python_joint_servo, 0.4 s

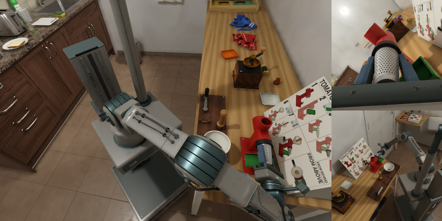R joints -6 68 21 77 56 92 83, 484 357 944, -67 74 -1, 55 49 -68, 43. Torso joints 531. Base. Camera 525 -91 1571, -55 34 -76, 60 80 -8
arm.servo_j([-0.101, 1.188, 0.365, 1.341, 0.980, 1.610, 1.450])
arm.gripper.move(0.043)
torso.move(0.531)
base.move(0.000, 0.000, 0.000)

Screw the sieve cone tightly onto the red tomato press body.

arm.servo_j([-0.177, 1.162, 0.242, 1.350, 1.077, 1.675, 2.315])
arm.gripper.move(0.034)
